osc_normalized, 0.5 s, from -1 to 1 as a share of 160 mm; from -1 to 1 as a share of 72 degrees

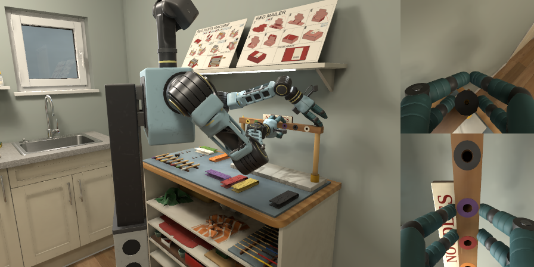R 599 184 1146, 86 50 1, 1 0 -100, 21, tips 19 -18 131, 19 19 131, -19 19 131, -19 -18 131. L 698 31 1189, 73 -21 -66, -28 -96 -1, 0, tips 19 9 127, 19 -4 126, -19 -22 131, -19 20 131. Base. Camera -85 -911 1368, 25 95 -20, 96 -26 -2

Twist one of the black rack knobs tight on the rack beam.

[0.004, 0.002, -0.002, 0.000, 0.000, 0.000, 0.89, 0.000, 0.000, 0.000, 0.000, 0.000, 0.000, 0.000, 0.000, 0.000, 0.000, 0.000, 0.000, -0.014, -0.024, 0.007, -0.002, -0.008, -0.566, 0.52, 0.000, 0.047, -0.001, 0.000, -0.042, -0.002, 0.000, -0.016, 0.000, 0.000, 0.022, -0.006, 0.000, 0.000, 0.000]
